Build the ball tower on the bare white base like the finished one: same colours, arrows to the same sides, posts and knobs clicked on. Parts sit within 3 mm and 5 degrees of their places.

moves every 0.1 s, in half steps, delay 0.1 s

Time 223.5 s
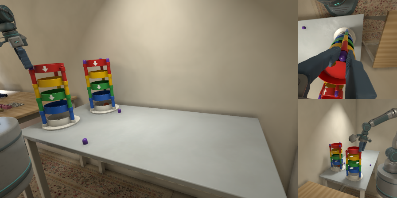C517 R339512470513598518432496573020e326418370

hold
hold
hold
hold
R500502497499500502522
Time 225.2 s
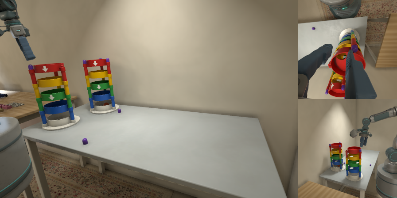C517 R349502464513598513432499573042e323419366

R611534433495506503500
R610542434496504502500
R607550433496504502500
R605558434494504500500
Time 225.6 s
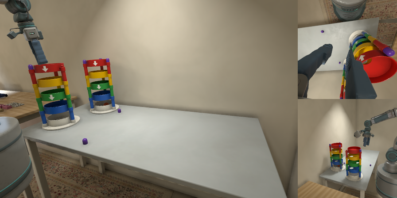C517 R372508451510599510434499575042e314420368

R601568438494504501500
R598576441494504501500
R591584442493506502500
R587592446493506502500
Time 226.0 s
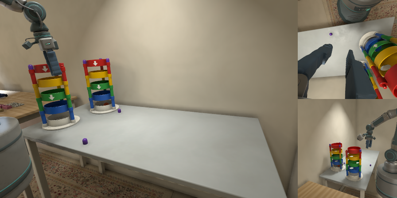C517 R392522438507600507436499577042e317417381

R577600451496504502500
R570608455496504502500
R560614461496504502500
R552622467494504501500
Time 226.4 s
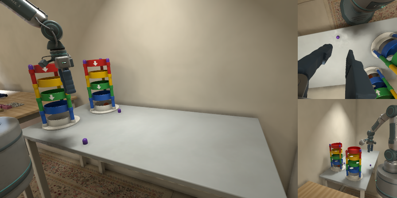C517 R408542429503600504439499579042e337417394

R540626473494504501500
R529630477496506502500
R519626484496504502500
R511616491496504502500
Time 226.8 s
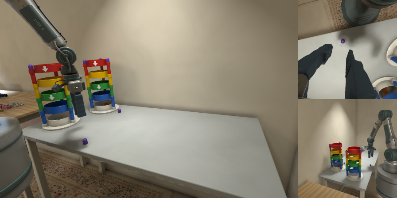C517 R416568424501600501442499581042e362424403

R503590495
R500562497500502500500
R497532498
R498512499
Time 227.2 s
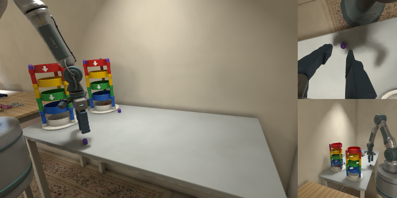C517 R417584423499600500443500582042e380434409

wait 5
R500500500
hold
hold
hold
R496520499
